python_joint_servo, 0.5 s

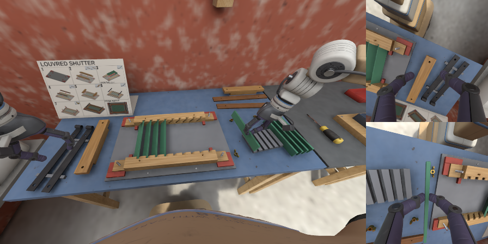R joints 114 57 -117 107 -67 20 47, 368 -320 107, -2 27 -96, -7 96 27, 1, tips 0 -10 145, 0 8 146. L joints 144 54 -130 126 -77 26 90, 307 360 188, 0 0 -100, -43 90 0, 53, tips 0 35 146, 0 -35 146. Torso joints 513. Base. Camera 97 -8 529, 65 -7 -76, -10 -99 0
right.servo_j([1.985, 0.987, -2.039, 1.866, -1.176, 0.356, 0.828])
right.gripper.move(0.001)
right.move_thumb(0.000, -0.010, 0.145)
right.move_index(0.000, 0.008, 0.146)
left.servo_j([2.505, 0.944, -2.273, 2.204, -1.347, 0.448, 1.570])
left.gripper.move(0.053)
left.move_thumb(0.000, 0.035, 0.146)
left.move_index(0.000, -0.035, 0.146)
torso.move(0.513)
base.move(0.000, 0.000, 0.000)

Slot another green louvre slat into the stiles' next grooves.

right.servo_j([1.792, 0.849, -1.873, 1.902, -0.944, 0.315, 1.095])
right.gripper.move(0.000)
right.move_thumb(0.000, 0.012, 0.132)
right.move_index(0.000, -0.024, 0.125)
left.gripper.move(0.054)
left.move_index(0.000, -0.036, 0.146)
base.move(0.000, 0.000, 0.001)
